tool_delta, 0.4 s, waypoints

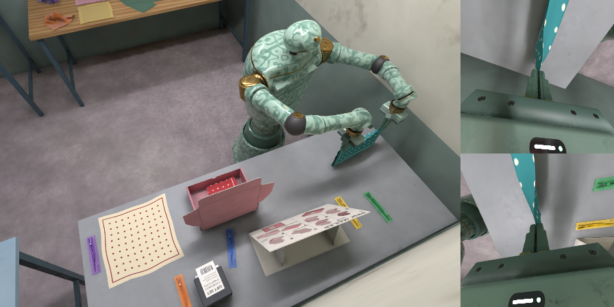R 560 1073 742, 2 100 -3, 53 -3 -85, 2. L 797 1072 878, 2 100 -3, -52 3 85, 2. Base. Camera 2039, 1 84 55, 100 -1 0

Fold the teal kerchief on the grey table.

R486535487496500483499 L516514486504499483498 B500500500
